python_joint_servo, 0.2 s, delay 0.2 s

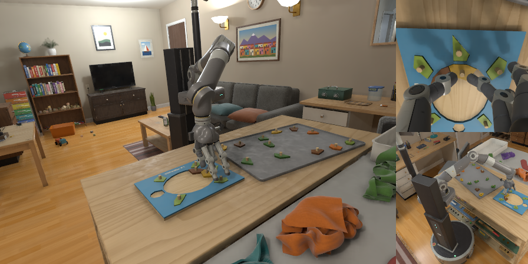R joints 26 65 -44 71 25 72 -77, 498 -524 56, 0 0 -100, 96 -29 0, 17, tips 0 -21 176, 30 95 176, 0 20 178, -30 101 174. Torso joints 792. Base. Camera 1021 -1159 476, -62 72 -32, 77 63 -8
arm.servo_j([0.458, 1.134, -0.766, 1.232, 0.444, 1.262, -1.352])
arm.gripper.move(0.017)
arm.move_thumb(0.000, -0.021, 0.176)
arm.move_index(0.030, 0.095, 0.176)
arm.move_middle(0.000, 0.020, 0.178)
arm.move_ring(-0.030, 0.101, 0.174)
torso.move(0.792)
base.move(0.000, 0.000, 0.000)

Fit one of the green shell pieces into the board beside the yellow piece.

arm.servo_j([0.307, 0.983, -0.787, 1.455, 0.429, 1.207, -1.392])
arm.gripper.move(0.019)
arm.move_thumb(0.000, -0.022, 0.176)
arm.move_index(0.030, 0.123, 0.159)
arm.move_ring(-0.030, 0.123, 0.158)
